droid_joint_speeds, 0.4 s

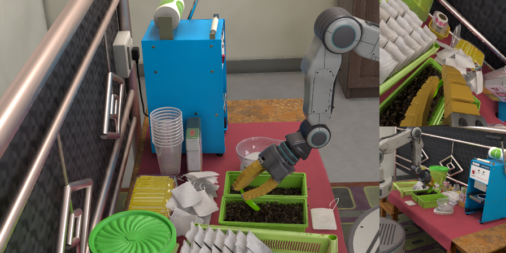R joints -39 59 119 -51 -47, 480 343 118, 61 50 -62, 78 -24 58, 17. Torso joints 187. Camera -157 1509 1024, 49 -73 -47, -85 -53 -5

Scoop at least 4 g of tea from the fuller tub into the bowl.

[-0.01, 0.17, 0.00, -0.11, 0.15, 0.91, 0.000]
